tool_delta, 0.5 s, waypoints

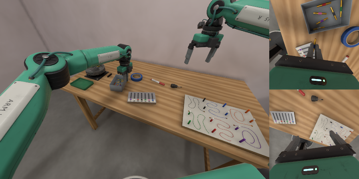R 323 209 477, 0 100 0, 99 0 16, 110. L -63 405 585, 1 100 0, 55 0 83, 7. Camera 519, 0 65 76, 100 0 0

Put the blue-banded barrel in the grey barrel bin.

R500500500500500500500 L584482519500501448493
